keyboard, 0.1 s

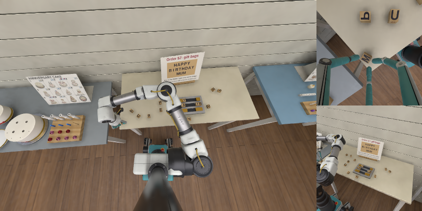R -297 874 186, -3 100 7, 42 7 -91, 33, tips 0 -37 199, 13 8 199, -13 7 200. Base. Camera 921, 0 93 36, 100 0 0

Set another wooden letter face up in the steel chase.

> f6 x1
